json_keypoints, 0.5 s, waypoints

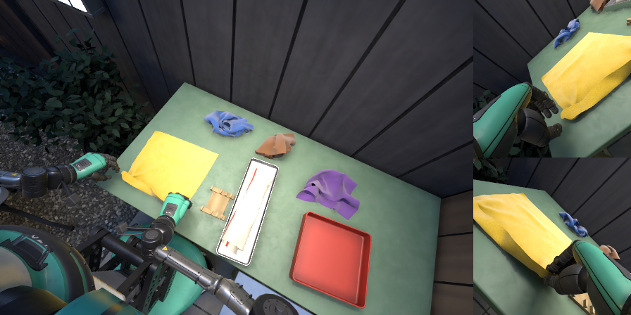R 319 -76 796, 19 5 -98, 95 25 20, 0, tips 16 41 125, 24 50 126, 4 48 126, -12 47 122, -27 49 109. L 306 186 822, 14 -3 -99, -98 14 -15, 17, tips 15 -31 124, 21 -63 126, 4 -63 125, -13 -63 121, -28 -65 110. Base. Camera 238 -305 1560, 41 15 -90, 45 -89 5
{"right": {"points": [295.6, -81.9, 913.7, 309.3, -78.9, 794.1, 328.2, -73.9, 798.0], "thumb": [15.9, 41.1, 124.9], "index": [23.7, 50.0, 125.6], "middle": [4.3, 47.6, 125.8], "ring": [-12.1, 47.3, 121.6], "little": [-27.1, 48.5, 109.3]}, "left": {"points": [288.8, 190.1, 941.2, 287.5, 188.6, 819.7, 324.1, 183.2, 825.2], "thumb": [14.8, -30.6, 124.2], "index": [21.3, -62.9, 125.5], "middle": [3.7, -63.1, 125.3], "ring": [-12.6, -63.1, 121.5], "little": [-27.6, -64.8, 109.6]}, "base": [0.0, 0.0, 0.000]}

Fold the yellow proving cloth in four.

{"right": {"points": [295.6, -81.9, 913.7, 309.2, -78.9, 794.1, 328.1, -73.9, 798.1], "thumb": [17.8, 64.9, 114.6], "index": [19.7, 36.3, 120.0], "middle": [4.8, 40.9, 122.3]}, "left": {"points": [295.7, 189.1, 943.0, 292.3, 189.0, 821.4, 331.5, 183.5, 826.9], "thumb": [14.8, -28.6, 124.2], "index": [21.3, -64.9, 125.5], "middle": [3.7, -65.1, 125.3], "ring": [-12.6, -66.1, 121.5], "little": [-27.6, -67.8, 109.6]}, "base": [0.1, -0.1, 0.000]}
